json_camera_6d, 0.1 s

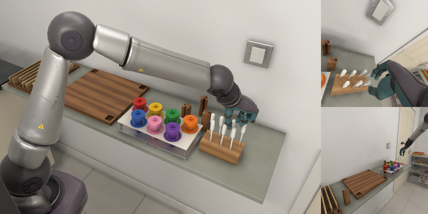R 233 51 880, 0 78 63, 87 -31 38, 25, tips 15 27 125, 24 67 126, 6 66 125, -10 40 66, -21 39 59. Base. Camera 762, -1 -78 -63
{"arm": {"position": [0.233, 0.051, 0.880], "rotation": [-0.493, -0.549, 0.675, 0.870, -0.311, 0.382], "gripper": 0.025, "thumb": [0.015, 0.027, 0.125], "index": [0.024, 0.067, 0.126], "middle": [0.006, 0.066, 0.125], "ring": [-0.010, 0.040, 0.066], "little": [-0.021, 0.039, 0.059]}, "base": [0.000, 0.000, 0.000]}

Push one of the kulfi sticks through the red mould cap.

{"arm": {"position": [0.234, 0.054, 0.884], "rotation": [-0.517, -0.543, 0.662, 0.856, -0.328, 0.399], "gripper": 0.025, "thumb": [0.015, 0.027, 0.125], "index": [0.024, 0.067, 0.126], "middle": [0.006, 0.066, 0.125], "ring": [-0.010, 0.040, 0.066], "little": [-0.021, 0.040, 0.059]}, "base": [0.000, 0.000, 0.000]}
